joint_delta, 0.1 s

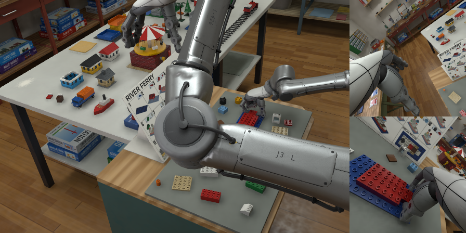R joints 2 56 -20 90 39 -40 25, 556 -564 24, 0 0 -100, 100 -8 0, 17, tips 16 28 121, 18 73 122, 7 48 68, -11 46 60. L joints 88 25 -39 95 52 -116 67, 676 -6 598, 0 0 -100, -100 0 0, 104, tips 9 10 133, 25 -112 135, 6 -113 135, -11 -113 131. Torso joints 913. Base. Camera 293 661 957, 37 -71 -60, -90 -42 -6

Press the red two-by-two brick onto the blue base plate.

R498501501504499499502501t500499501i500501500m500499500r500500500 L499501501503501499501500 B500500500
